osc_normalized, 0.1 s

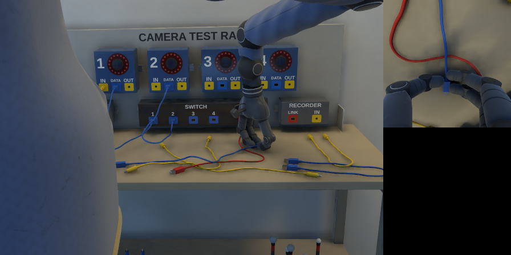R 818 -565 803, 10 -12 -99, 89 45 4, 6, tips 0 -17 158, 15 8 158, -15 15 159. Camera -501 -284 1294, 95 -5 -30, -6 -100 -3

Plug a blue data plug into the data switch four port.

[0.000, 0.000, 0.000, 0.000, 0.000, 0.000, 1.00, 0.000, 0.000, 0.000, 0.000, 0.000, 0.000, 0.000, 0.000, 0.000]
